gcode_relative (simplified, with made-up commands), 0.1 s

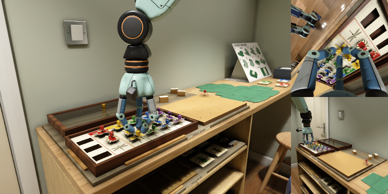R 358 258 72, 1 1 -100, 97 25 2, 20, tips 0 -19 146, 15 9 146, -16 9 146. Base. Camera -35 561 291, 74 -62 -27, -65 -76 -3

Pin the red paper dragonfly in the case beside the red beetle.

G91 G1 X2.6 Y-8.6 Z4.9 A0.0 B0.0 C-0.7 S25.6
